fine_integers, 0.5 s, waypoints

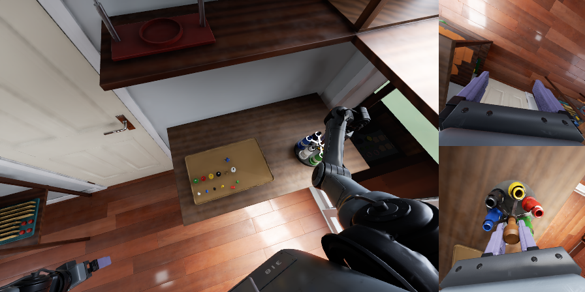R 238 -720 180, 0 0 -100, -95 -31 0, 30. L 301 438 252, 0 0 -100, 0 100 0, 94. Base. Head -31 66. Camera 211 -31 943, 35 -22 -91, -52 -85 0
23780,-72005,18027,-25440,18398,36,2997,30104,43827,25229,-11,-31416,-12,9400,0,0,0,-5483,11442

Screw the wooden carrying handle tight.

23780,-72006,18127,-25367,18519,36,4465,30121,43763,25194,-10,-31418,-6,9400,3,-4,0,-5460,11442
